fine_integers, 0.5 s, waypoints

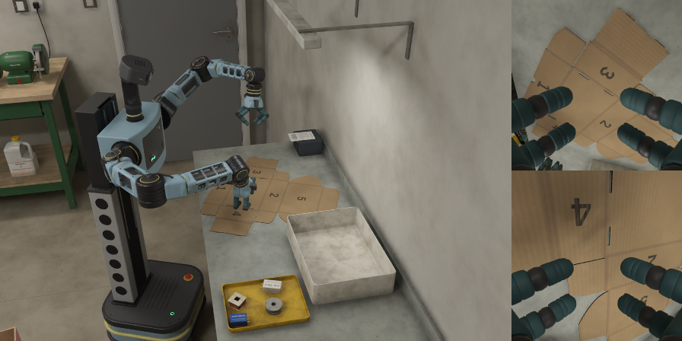R 519 -128 92, 2 43 -90, 4 90 43, 35, tips 19 -25 110, 19 26 110, -19 26 110, -19 -26 110. L 455 275 196, -5 -23 -97, 84 51 -17, 35, tips 19 25 110, 19 -26 111, -19 -26 111, -19 26 111. Base. Camera 903 -1667 1222, -18 83 -53, 98 20 -2
51924,-12784,9195,710,30597,6842,3509,1855,-2522,10954,1857,2607,11037,-1857,2608,11038,-1857,-2607,11037,45520,27494,19626,14729,26716,-3527,3544,1857,2531,10956,1857,-2633,11086,-1857,-2632,11086,-1857,2632,11085,0,0,0

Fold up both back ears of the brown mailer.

55436,-12841,6627,678,30330,7575,3340,1855,-2482,11019,1857,2487,10921,-1857,2487,10922,-1857,-2486,10921,49426,23743,10165,1338,30865,-6122,3329,1857,2516,10917,1857,-2495,10927,-1857,-2494,10927,-1857,2547,10913,-21,-3,2
